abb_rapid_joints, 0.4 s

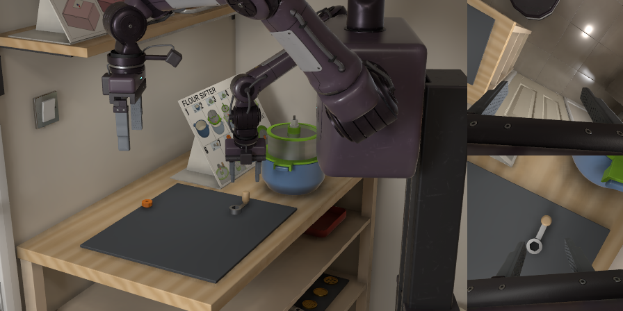R joints 66 92 -100 106 -59 -24 6, 318 -526 111, 3 -28 -96, -99 -11 0, 58. L joints 145 23 -130 96 -72 47 153, 492 144 465, 0 0 -100, 0 100 0, 110. Torso joints 908. Base. Camera 198 1490 927, 7 -93 -35, -100 -7 0
T_ROB_R: MoveAbsJ [66.4,92.1,-99.9,106.2,-59.0,-24.4,5.8], vmax, fine, tool0;
T_ROB_R: g_MoveTo 58.1;
T_ROB_L: MoveAbsJ [144.7,22.5,-130.3,95.9,-71.7,47.3,152.9], vmax, fine, tool0;
T_ROB_L: g_MoveTo 110.0;
Set_torso [907.9];
Set_base [0.0,0.0,0.0];

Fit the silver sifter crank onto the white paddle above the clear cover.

T_ROB_R: MoveAbsJ [65.2,85.7,-100.1,101.0,-57.6,-21.5,7.6], vmax, fine, tool0;
T_ROB_L: MoveAbsJ [144.8,22.7,-130.2,96.2,-71.8,47.3,153.0], vmax, fine, tool0;
